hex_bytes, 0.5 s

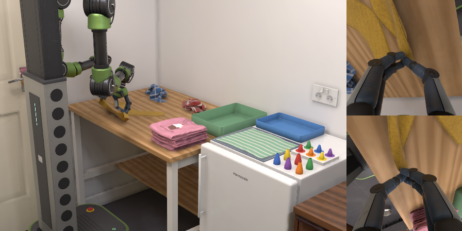R -272 872 2584, 20 97 12, 86 -23 46, 0, tips 0 -3 144, 12 0 144, -12 5 146. L -425 871 2844, 26 97 3, -96 26 -10, 0, tips 0 5 144, 12 -7 146, -12 -5 146. Base. Camera 956, 0 33 94, 100 0 0

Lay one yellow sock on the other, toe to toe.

8D8C366D85428AF648FFF80080080080080080080080080075869F601A7F69F4E1FF6800800800800800800800800800800800800
